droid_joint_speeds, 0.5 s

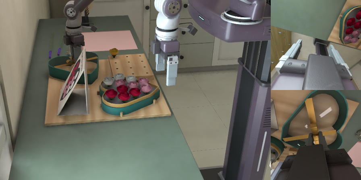R joints 9 89 4 40 0 47 -32, 592 -272 78, -1 0 -100, 39 -92 0, 21. L joints 14 17 34 121 0 9 -8, 317 250 240, -1 0 -100, 10 -100 0, 94. Torso joints 878. Base. Camera 586 1281 769, -14 -86 -48, -99 16 1

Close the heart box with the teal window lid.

[0.00, -0.33, 0.10, 0.26, 0.01, -0.03, -0.12, 0.85, 0.00, 0.00, 0.00, 0.00, 0.00, 0.00, 0.00, 0.00, 0.000, 0.000, 0.000, 0.000]
